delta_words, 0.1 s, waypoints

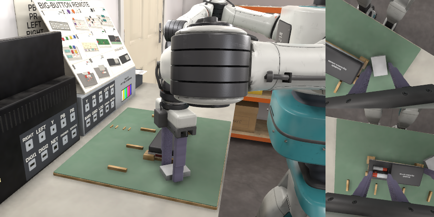R 42 346 828, 0 100 0, -27 0 -96, 49. L 36 393 615, 0 100 -1, 38 -1 -93, 57. Base. Camera 1267, 1 36 93, 100 -3 0

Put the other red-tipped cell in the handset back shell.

R left 1 down 12 tipaway 0 close 5 L up 1 tipaway 0 B501500500
